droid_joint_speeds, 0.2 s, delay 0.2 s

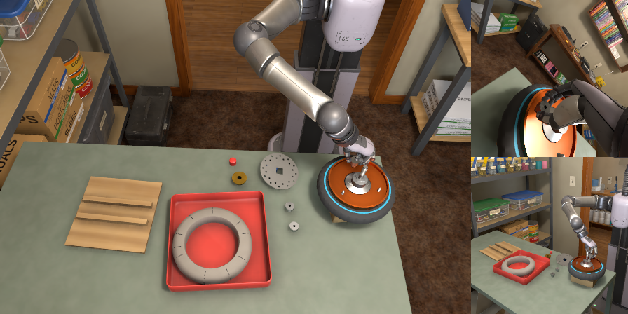R joints 100 37 73 88 -53 -52 -50, 512 -11 129, 0 0 -100, 5 100 0, 17, tips 13 25 104, 20 54 105, 6 55 105, -9 36 48. Torso joints 830. Base. Camera 1128 -301 984, -58 -3 -81, -5 100 0

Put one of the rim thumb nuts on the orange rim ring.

[0.88, -0.18, -1.06, 0.63, -1.07, 1.01, 2.59, 0.97, 0.000, 0.000, 0.000, 0.000, 0.000, 0.000, 0.000, 0.000, 0.000, 0.000, 0.000, 0.000, -0.003, 0.000, 0.000, 0.00]
